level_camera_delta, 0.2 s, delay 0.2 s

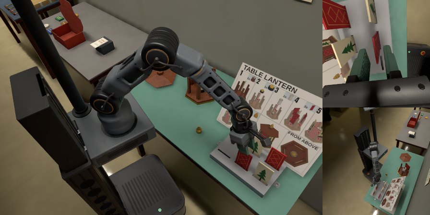R 243 794 474, 23 94 -24, -72 0 -69, 28. Base. Camera 1754, -8 74 66, 99 11 0

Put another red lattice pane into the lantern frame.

R501508499499501499500 B500500500
